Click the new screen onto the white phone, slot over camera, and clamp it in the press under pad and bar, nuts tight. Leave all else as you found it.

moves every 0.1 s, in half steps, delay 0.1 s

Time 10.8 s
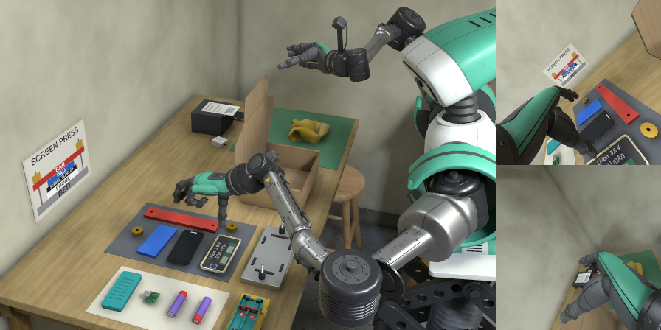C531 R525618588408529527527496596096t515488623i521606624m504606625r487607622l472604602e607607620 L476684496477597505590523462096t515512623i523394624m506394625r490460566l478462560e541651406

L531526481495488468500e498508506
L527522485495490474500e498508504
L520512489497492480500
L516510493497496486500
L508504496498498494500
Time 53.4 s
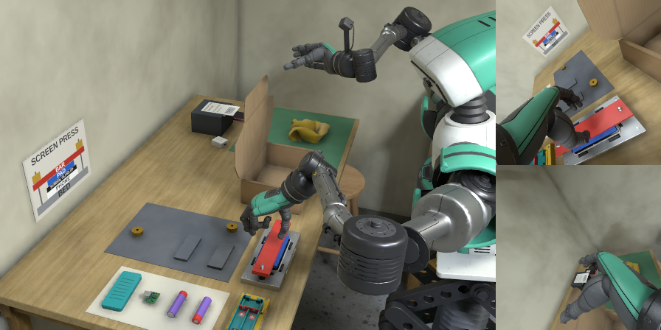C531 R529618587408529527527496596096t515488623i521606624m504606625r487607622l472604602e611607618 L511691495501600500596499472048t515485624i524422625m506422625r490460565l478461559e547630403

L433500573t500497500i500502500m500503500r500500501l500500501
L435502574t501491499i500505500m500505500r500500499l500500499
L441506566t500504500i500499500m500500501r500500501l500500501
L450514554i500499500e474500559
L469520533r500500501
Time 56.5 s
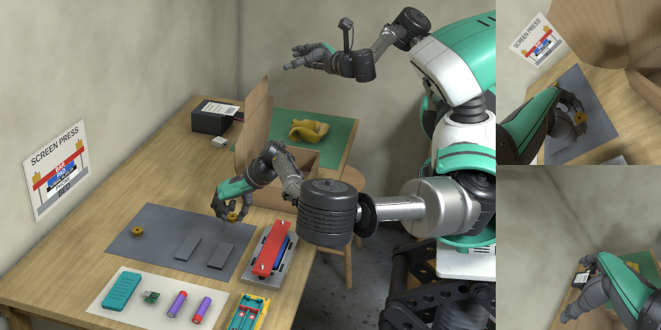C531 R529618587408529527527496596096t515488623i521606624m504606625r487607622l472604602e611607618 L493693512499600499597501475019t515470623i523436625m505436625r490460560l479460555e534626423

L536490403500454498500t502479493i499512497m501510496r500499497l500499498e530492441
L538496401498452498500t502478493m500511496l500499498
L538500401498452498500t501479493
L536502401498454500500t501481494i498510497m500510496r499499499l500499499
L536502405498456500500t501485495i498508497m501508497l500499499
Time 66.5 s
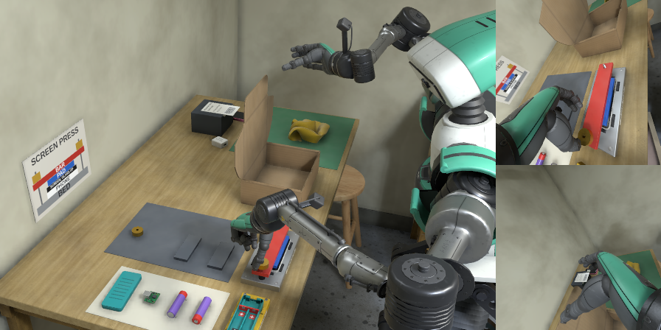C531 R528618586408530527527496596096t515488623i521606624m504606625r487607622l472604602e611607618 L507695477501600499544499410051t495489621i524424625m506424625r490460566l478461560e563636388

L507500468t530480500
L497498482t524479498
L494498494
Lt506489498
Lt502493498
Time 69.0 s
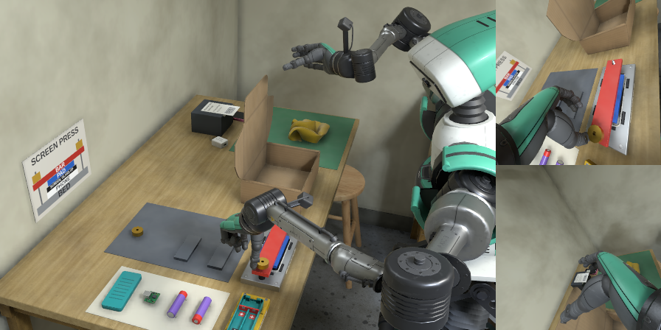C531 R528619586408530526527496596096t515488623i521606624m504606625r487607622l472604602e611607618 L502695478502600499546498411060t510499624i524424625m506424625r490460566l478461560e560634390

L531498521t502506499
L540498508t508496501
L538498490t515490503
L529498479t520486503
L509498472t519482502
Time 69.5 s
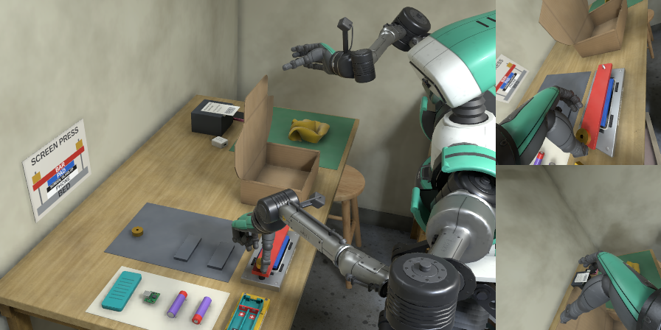C531 R529618586408529527527496596096t515488623i521606624m504606625r487607622l472604602e611607618 L509695477502600499545499411061t512500624i524424625m506424625r490460566l478461560e565636387

L487498471t511482500
L469500479t500489500
L460500494t495492500
L463500515t492492500e465480519
L475500535t492488500
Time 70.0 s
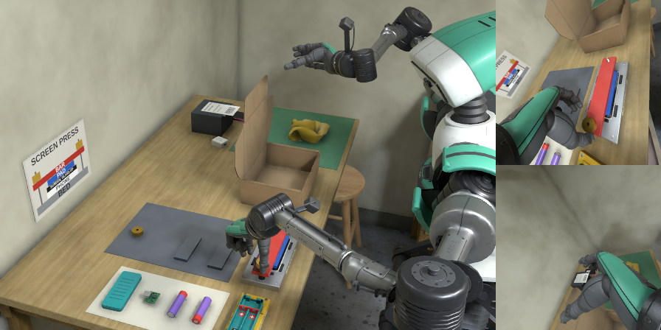C531 R529618586408529527527496596096t515488623i521606624m504606625r487607622l472604602e611607618 L503695474502600499546498411050t516489624i524424625m506424625r490460566l478461560e563635388

L496498542t497488499
L519500537
L533498519t501499500
L538498501t501503500
L533500483t502506501
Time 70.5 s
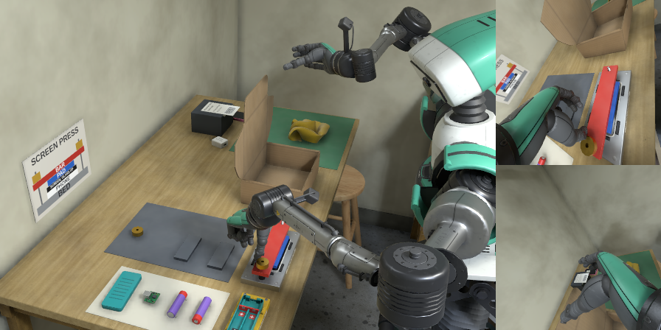C531 R529618587408529527527496596096t515488623i521606624m504606625r487607622l472604602e611607618 L507694481501600499546498411037t513475623i524424625m506424625r490460566l478461560e561634390

L523502467t502509501
L506502454t501513502
L490502450t497515502
L485502465t493513501
Lt492507500
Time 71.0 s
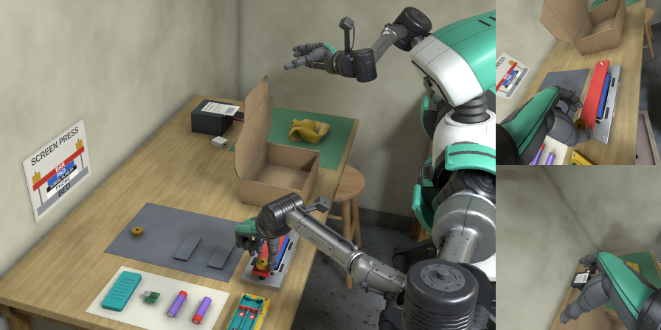C531 R529618586408529527527496596096t515488623i521606624m504606625r487607622l472604602e611607618 L509695472502600499546499411048t517486625i524424625m506424625r490460566l478461560e569638385

Lt497499499
Lt500495499
Lt501494500
hold
L504496494500478500500t501500500
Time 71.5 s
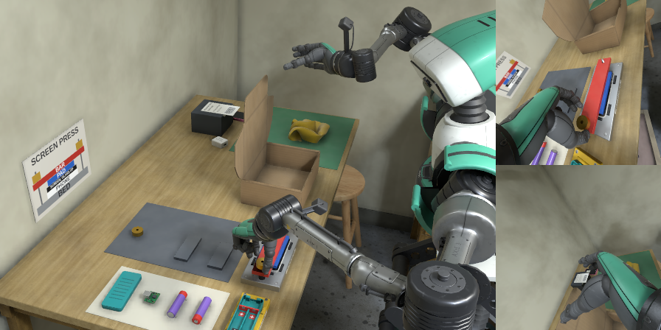C531 R529618587408529527527496596096t515488623i521606624m504606625r487607622l472604602e611607618 L508695472502600499546498411046t515484624i524424625m506424625r490460566l478461560e568638385

L511490486498442500500t501493499i500504499m500503499r500500499l500500499
L513486486498416500500t501484497i499509499m500508498r500500497l500500497
L506490492500406502500t502476495i499512498m500512497l501500497
L500498500500404502500t500501501i500499501m500499501r500500501l501500501
L498502504498400502500t499511502i501494501l500500502e435468529
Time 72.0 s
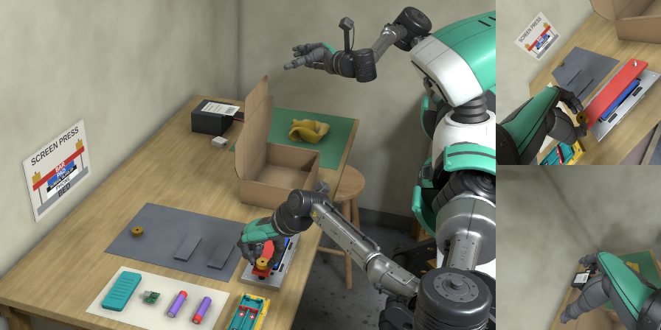C531 R529618587408529527527496596096t515488623i521606624m504606625r487607622l472604602e611607618 L510693469502600499593498463023t515470623i523432624m506433623r490460564l479461557e570638385

L496504504498396502500t500506502i501497501m500497502
L498506502498396502500t500493499i500505500m500504500r500499499l500500499e403454570
L500506502498406500500t501481496i499511498m500510498r500500497l501500497
L500502500498442500500t500496500i500504500m500503500r500500501l501500501
Lt500502501i500504501m500503501r500500502l500500502
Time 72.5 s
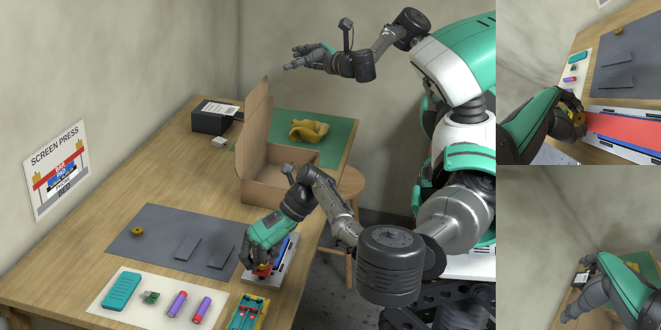C531 R529619587408529527527496596096t515488623i521606624m504606625r487607622l472604602e611607618 L510694470501600500592499540022t515472624i523435624m506434624r490460564l479461557e552630397

Lt501495499i500500501m500501500r500500502l500500502
L500500498498500498500t503479493i499509497m500509497r500499498l500500498
Lt504465485i498514494m499514493r500500497
Lt503469488m499512495
Li498512496m499513495r500500497l501499497
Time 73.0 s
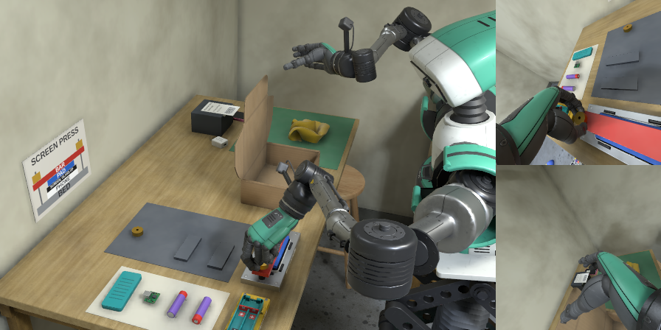C531 R529618587408529527527496596096t515488623i521606624m504606625r487607622l472604602e611607618 L510694470502600499590499544018t515470623i523438624m506436624r490460563l479461557e550629400

Lt503472489
Lt502475491i499510497m500511496r500500497
L498500498500506500500t502478492i499509497m500510496r500500497l500500498
L498500498500530500500t501480494i499507498m500508497l500500498
L498500498500558500500t501483495i499506499m500507498r499500497l500500498
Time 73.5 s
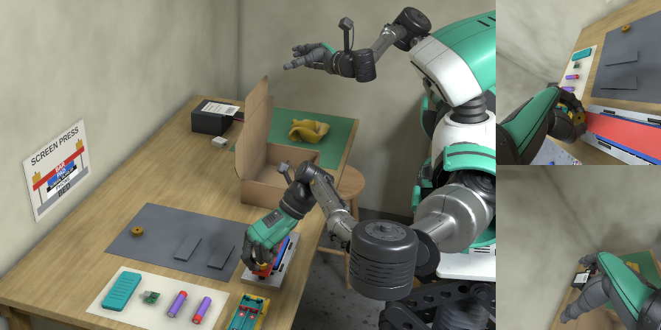C531 R529618587408529527527496596096t515488623i521606624m504606625r487607622l472604602e611607618 L510694470502600499592499540019t516470624i524438624m506436624r491460560l479460554e550629399

L500500498500586500500t500485496i499505499m500506498l500499498
L500500496500602500500t500486496i499504499m500505498r500499498
L500500496502604500500t499487496
L500500496502600498500t499489497i500503499m500504499l500499499
L498500496502596500500t498489497r499499499
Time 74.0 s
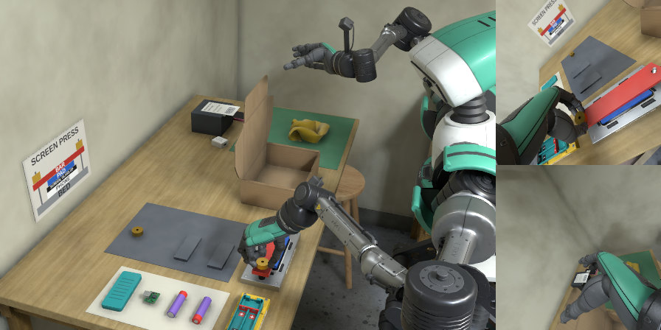C531 R529618587408529527527496596096t515488623i521606624m504606625r487607622l472604602e611607618 L510694470503600498588497452020t517470624i523436625m506436625r491459557l479459552e570639384

L498500498502594500500t498487496i499506498m500506498
L498500498502594500500r499499499
L498500498504596498500t498486496i499507498m500508497r500498499
L498500496504598498500e457480518
L498500498502604498500t498484495i499508498m500509497
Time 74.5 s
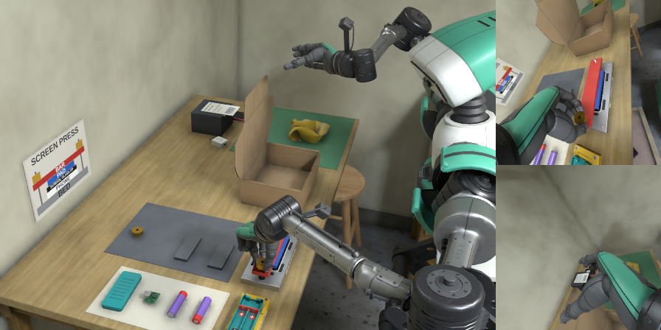C531 R529618587408529527527496596096t515488623i521606624m504606625r487607622l472604602e611607618 L510694470502600498520498402019t516470624i524436625m506435625r490457556l478458551e568637386

L498500498502610500500e424466545
L498500498502612498500t498486496
L498500500502612498500i499507498m500509497
L500500500502612498500e425480573
L500500500502612498500t499487496i499506498m500508497
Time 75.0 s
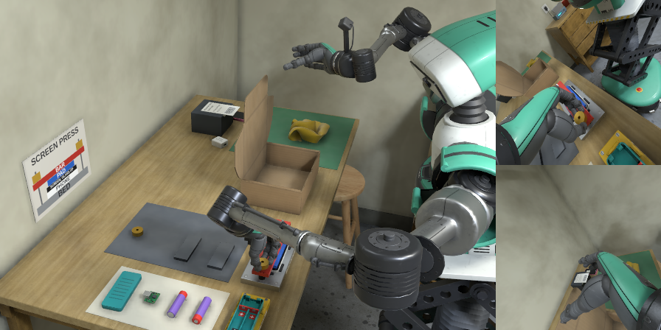C531 R529618587408529527527496596096t515488623i521606624m504606625r487607622l472604602e611607618 L510694469501600499435500424019t515470624i524437625m506435625r490457556l478458551e552632397

L500502500500612498500t499488496e439484580
L500502500500610498500t500489497i499505499
L500500500500610498500i499504499m500507498
L500500502500600498500t500491498i500503499m500505498e472492553
L500500500500560500500t500497500i500501500m500501500
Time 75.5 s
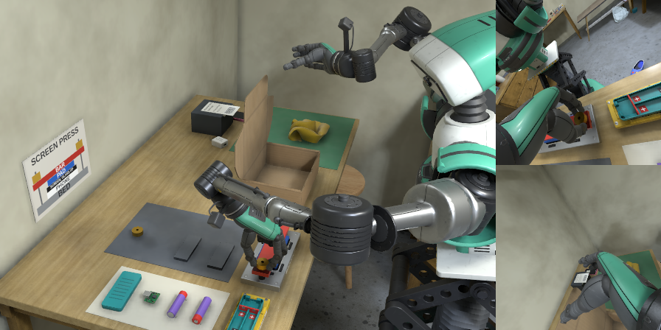C531 R529619587408529527527496596096t515488623i521606624m504606625r487607622l472604602e611607618 L510694469502600499403502524020t515471624i523437625m506435625r490457556l478458551e536628419

L500500500500522500500t499500500i500499500m500499500
Lt499501500m500498500
Lt499502500i500498500m500498500
Lt500502500i500497500m500497500
Lt500506500i500493500m500494500r500501502l500501501
Lt501506500i500493500r500502504l501502503
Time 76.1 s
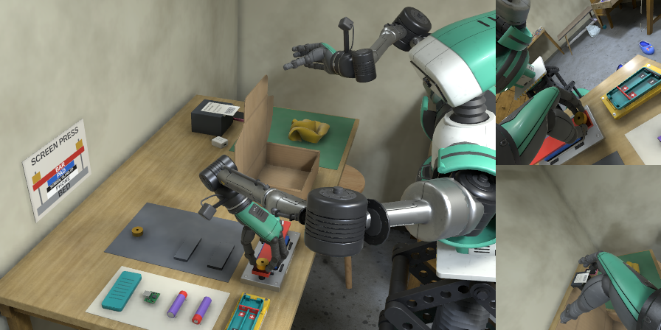C531 R529618587408529527527496596096t515488623i521606624m504606625r487607622l472604602e611607618 L509694469502600499406502533025t514473624i524435625m506433625r490457556l478458551e535628420

Lm500496500r500504505l501503504
Li500497500r500502506l501501505
Lt500501500r500500504
Lr500499503l500501503
Lr500500502l500501502
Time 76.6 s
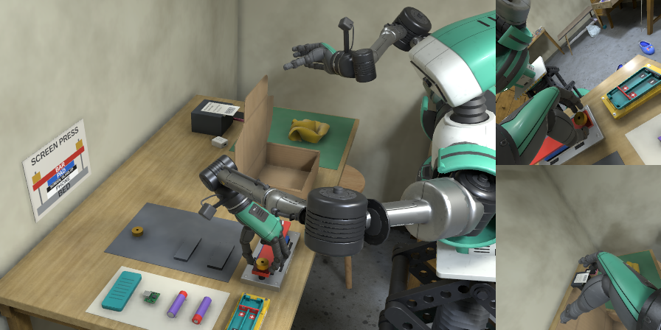C531 R529618587408529527527496596096t515488623i521606624m504606625r487607622l472604602e611607618 L509694469502600499406502533037t515479624i524427625m506427625r490460563l479460557e535628420

Lr500500502l500500502
Lr500500502
hold
Ll500500501
L502498500500488500500t500501500i500499500m500499500
L502494500498446502500e513502474
L500492498498404502500
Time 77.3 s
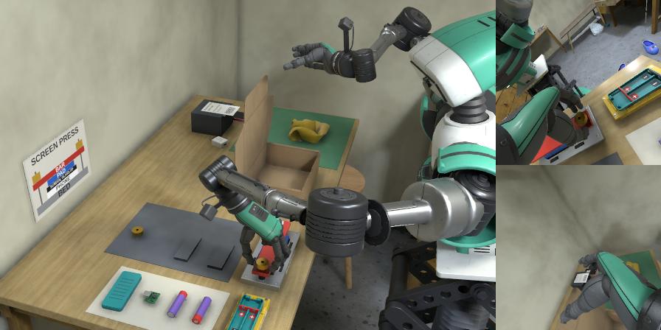C531 R529618587408529527527496596096t515488623i521606624m504606625r487607622l472604602e611607618 L510694469502600499403502526038t515480624i524427625m506427625r490459566l478461560e536628420

L500494498500386502500t500501500m500499500e539504435
L502496498500382500500
L502496498500382500500
L502500498500382502500e573516417
L500498500500382502500
